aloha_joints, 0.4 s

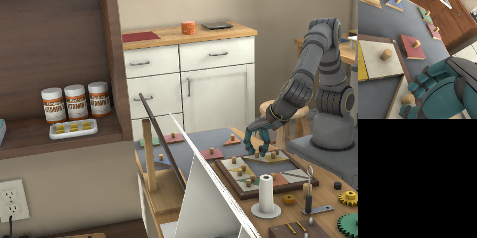R joints -19 18 16 97 -42 80 116, 455 120 35, 1 -2 -100, 35 -93 2, 22, tips 13 22 104, 20 56 105, 5 57 106. Torso joints 356. Base. Camera 1101 1042 568, -38 -85 -35, -90 43 -7
[-0.324, 0.310, 0.280, 1.689, -0.740, 1.401, 2.031, 0.27, 0.013, 0.022, 0.104, 0.020, 0.056, 0.105, 0.005, 0.057, 0.106, 0.356, 0.000, 0.000, 0.000]

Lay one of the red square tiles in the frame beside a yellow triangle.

[-0.273, 0.274, 0.252, 1.645, -0.732, 1.416, 1.926, 0.28, 0.013, 0.022, 0.104, 0.020, 0.056, 0.105, 0.005, 0.056, 0.106, 0.356, 0.000, 0.000, 0.000]
